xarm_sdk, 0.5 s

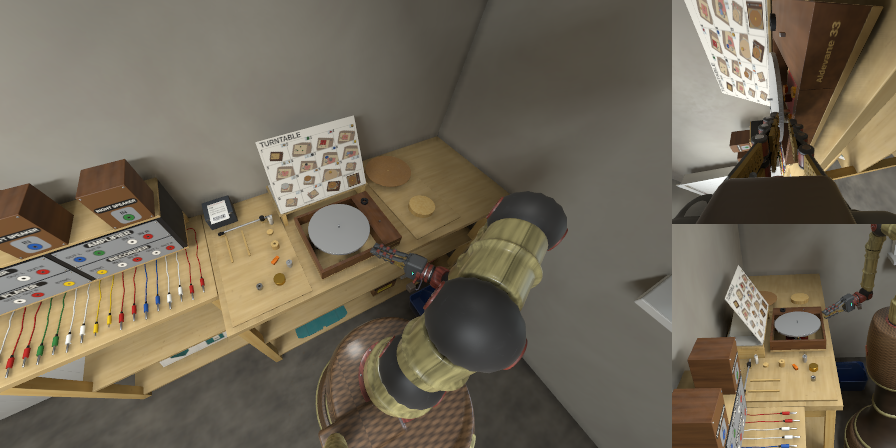R 403 -175 97, 83 52 -19, -17 -10 -98, 15. Base. Camera 41 157 900, 54 -24 -80, -41 -91 0
arm.set_servo_cartesian([403.5, -174.7, 96.9, -101.2, 0.2, -58.0])
arm.set_gripper_position(95)
base.move(0.0, 0.0, 0.0)

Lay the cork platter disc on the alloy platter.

arm.set_servo_cartesian([398.9, -181.3, 111.7, -102.7, 0.2, -59.5])
arm.set_gripper_position(121)
